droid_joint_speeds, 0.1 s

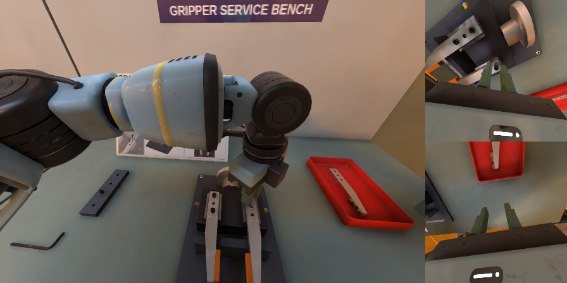R joints 155 77 -91 126 115 -111 53, 355 -358 154, -1 -1 -100, 1 -100 1, 36. L joints 139 1 -89 90 107 -91 -48, 424 -83 92, 0 0 -100, 68 -74 0, 19. Torso joints 336. Base. Head 0 35. Camera 225 0 374, 82 0 -57, 0 -100 0

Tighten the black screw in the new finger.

[0.00, 0.00, 0.00, 0.00, 0.00, 0.00, 0.00, 0.67, 0.09, 0.00, -0.10, 0.00, 0.09, 0.09, 2.16, 0.83, 0.000, 0.000, 0.000, 0.00, 0.00, 0.00]
